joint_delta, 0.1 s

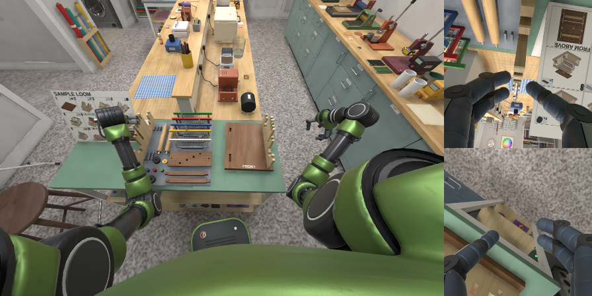R joints 49 22 109 43 -106 120, 477 -555 175, 14 -11 -98, -86 -50 -6, 46, tips 0 -32 146, 12 31 147, -12 31 147. L joints 12 21 110 -23 -83 -103, 680 348 212, 62 -15 -77, 18 98 -5, 19, tips 0 19 146, 12 -17 146, -12 -17 147. Torso joints 648. Base. Camera 102 -13 779, 51 -9 -85, -17 -99 0

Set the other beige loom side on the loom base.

R500500500500500500501t500500500i500500500m500500500 L499478481497539517501t500500500i500500500m500500499 B500500500
